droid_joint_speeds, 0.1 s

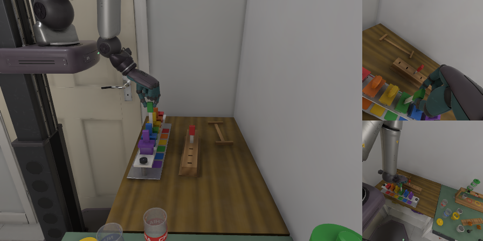R joints 25 46 5 144 -12 -47 -5, 360 -55 197, 3 3 -100, 99 -11 2, 8, tips 15 31 124, 15 63 126, 7 45 63, -10 43 56, -22 42 51. Torso joints 946. Camera 438 -843 493, 4 91 -42, 100 -4 1

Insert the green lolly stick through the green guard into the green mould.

[-0.03, 0.63, -0.06, -0.23, 0.01, -0.39, -0.09, 1.00, 0.000, 0.000, 0.000, 0.000, 0.000, 0.000, 0.000, 0.000, 0.000, 0.000, 0.000, 0.000, 0.000, 0.000, 0.000, 0.000]
